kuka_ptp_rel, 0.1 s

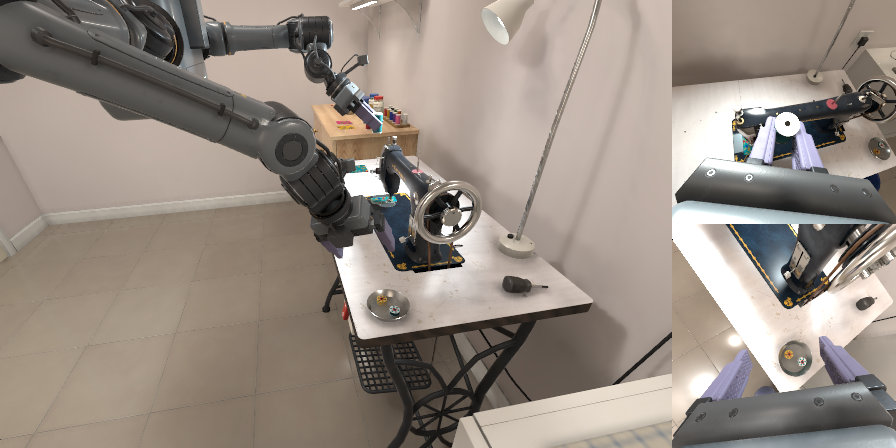R joints 40 99 -70 119 -29 1 -140, 405 -429 893, 46 30 -83, 85 -43 32, 94. L joints 90 14 -89 108 -72 -45 -25, 530 -65 1035, 69 -27 -67, -37 -93 0, 25. Torso joints 403. Base. Camera 276 -932 1238, 13 86 -50, 98 -17 -3

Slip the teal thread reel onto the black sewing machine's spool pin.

R: PTP_REL {A1 0.16, A2 0.18, A3 0.21, A4 0.19, A5 -0.29, A6 0.10, A7 0.19}
L: PTP_REL {A1 0.30, A2 -2.79, A3 -0.08, A4 -2.42, A5 1.16, A6 0.53, A7 -1.37}
L: GRIP(0.0)
SET_torso({t1 -2.3})
